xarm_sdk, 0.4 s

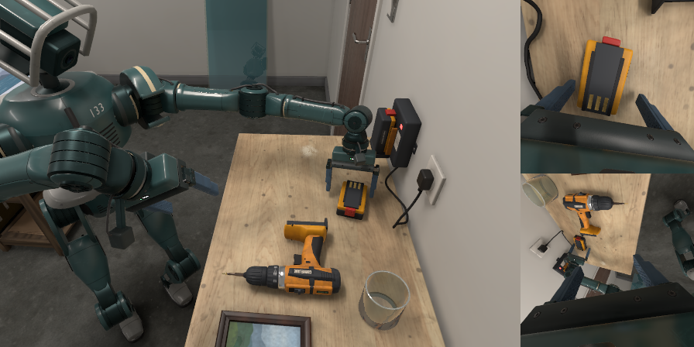R 558 73 291, -9 62 -78, -59 -67 -46, 90. L 580 540 36, 17 -16 -97, -85 -52 -7, 110. Camera 962 -82 695, -60 47 -65, 64 77 -3
right.set_servo_cartesian([557.6, 73.4, 291.4, -149.8, 25.0, -27.7])
right.set_gripper_position(694)
left.set_servo_cartesian([580.0, 539.5, 36.4, -176.2, -13.1, -59.2])
left.set_gripper_position(847)

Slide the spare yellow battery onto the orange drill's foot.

right.set_servo_cartesian([557.3, 73.3, 291.3, -149.7, 25.0, -27.7])
left.set_servo_cartesian([581.9, 537.5, 24.4, -176.1, -13.1, -59.2])
